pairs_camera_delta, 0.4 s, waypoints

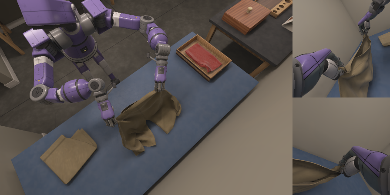R -174 134 797, 16 70 70, 30 64 -71, 0, tips 11 49 120, 22 55 125, 3 59 126, -12 50 122. L 68 -53 867, 0 72 69, 8 -69 72, 0, tips 14 -47 121, 24 -56 125, 4 -57 126, -12 -51 122. Base. Camera 1059, -3 -38 -92

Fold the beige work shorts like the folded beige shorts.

R: position x=-27 y=-14 z=+51 rotation rx=+4.0 ry=-1.3 rz=+1.3 thumb thumb_x=+9 thumb_y=+26 thumb_z=-15 index index_x=-3 index_y=-21 index_z=-10 middle middle_x=+1 middle_y=-13 middle_z=-6 ring ring_x=+0 ring_y=+0 ring_z=+0 | L: position x=-25 y=-14 z=+51 rotation rx=+4.4 ry=+0.5 rz=+0.3 thumb thumb_x=+6 thumb_y=-28 thumb_z=-17 index index_x=-4 index_y=+22 index_z=-11 middle middle_x=+1 middle_y=+12 middle_z=-6
